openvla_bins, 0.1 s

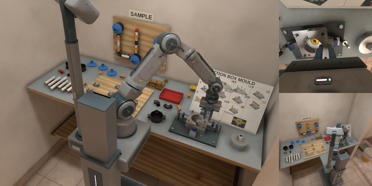R 395 142 1402, -2 82 57, 91 26 -34, 18. Base. Camera 1868, 4 -81 -58

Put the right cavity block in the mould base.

128 130 129 128 128 128 22 128 128 128
